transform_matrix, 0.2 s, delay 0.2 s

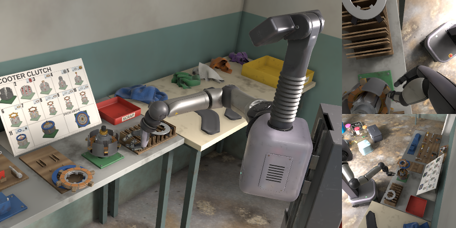R 544 -261 90, 89 -3 -45, -45 1 -89, 5, tips 13 27 105, 13 52 105, 6 37 62, -8 34 55. Base. Camera 219 1015 919, 12 -88 -47, -98 -18 10
matrix: -0.029 -0.452 0.892 0.544 -1.000 0.012 -0.026 -0.261 0.001 -0.892 -0.452 0.090; gripper: 0.005; thumb: 0.013 0.027 0.105; index: 0.013 0.052 0.105; middle: 0.006 0.037 0.062; ring: -0.008 0.034 0.055
base: 0.000 0.000 0.000

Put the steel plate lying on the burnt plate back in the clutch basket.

matrix: -0.034 -0.473 0.880 0.537 -0.999 0.016 -0.029 -0.263 0.000 -0.881 -0.473 0.093; gripper: 0.006; thumb: 0.013 0.024 0.105; index: 0.013 0.055 0.105
